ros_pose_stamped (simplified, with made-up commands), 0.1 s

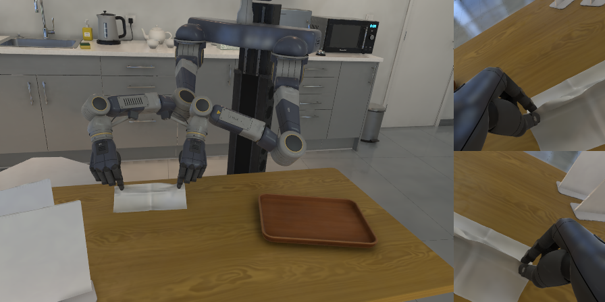R 641 -53 55, -17 19 -97, 77 64 -1, 0, tips 15 38 125, 17 51 126, 6 43 68, -10 41 60, -21 40 55. L 531 81 56, 16 -20 -97, -77 -64 0, 0, tips 15 -39 125, 17 -53 126, 6 -44 68, -10 -41 61, -22 -40 54. Camera 1272 625 583, -80 -43 -41, -50 87 7
right_pose: {position: {x: 0.6406, y: -0.0527, z: 0.0547}, orientation: {x: -0.419, y: -0.898, z: -0.050, w: 0.120}}
right_gripper: {position: 0.0000}
right_thumb: {thumb_x: 0.0154, thumb_y: 0.0382, thumb_z: 0.1248}
right_index: {index_x: 0.0173, index_y: 0.0514, index_z: 0.1257}
right_middle: {middle_x: 0.0064, middle_y: 0.0434, middle_z: 0.0680}
right_ring: {ring_x: -0.0096, ring_y: 0.0411, ring_z: 0.0604}
right_little: {little_x: -0.0210, little_y: 0.0402, little_z: 0.0548}
left_pose: {position: {x: 0.5312, y: 0.0808, z: 0.0561}, orientation: {x: 0.897, y: -0.422, z: 0.115, w: 0.056}}
left_gripper: {position: 0.0000}
left_thumb: {thumb_x: 0.0154, thumb_y: -0.0386, thumb_z: 0.1247}
left_index: {index_x: 0.0167, index_y: -0.0527, index_z: 0.1260}
left_middle: {middle_x: 0.0062, middle_y: -0.0438, middle_z: 0.0680}
left_ring: {ring_x: -0.0097, ring_y: -0.0409, ring_z: 0.0605}
left_little: {little_x: -0.0217, little_y: -0.0401, little_z: 0.0544}

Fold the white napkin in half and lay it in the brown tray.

right_pose: {position: {x: 0.6380, y: -0.0486, z: 0.0719}, orientation: {x: -0.419, y: -0.898, z: -0.050, w: 0.120}}
right_gripper: {position: 0.0005}
right_thumb: {thumb_x: 0.0156, thumb_y: 0.0452, thumb_z: 0.1227}
right_index: {index_x: 0.0181, index_y: 0.0443, index_z: 0.1232}
right_middle: {middle_x: 0.0064, middle_y: 0.0434, middle_z: 0.0681}
right_ring: {ring_x: -0.0097, ring_y: 0.0409, ring_z: 0.0602}
right_little: {little_x: -0.0206, little_y: 0.0403, little_z: 0.0549}
left_pose: {position: {x: 0.5284, y: 0.0849, z: 0.0724}, orientation: {x: 0.897, y: -0.422, z: 0.115, w: 0.056}}
left_thumb: {thumb_x: 0.0155, thumb_y: -0.0452, thumb_z: 0.1229}
left_index: {index_x: 0.0179, index_y: -0.0445, index_z: 0.1240}
left_middle: {middle_x: 0.0062, middle_y: -0.0443, middle_z: 0.0679}
left_ring: {ring_x: -0.0098, ring_y: -0.0409, ring_z: 0.0607}
left_little: {little_x: -0.0215, little_y: -0.0406, little_z: 0.0539}
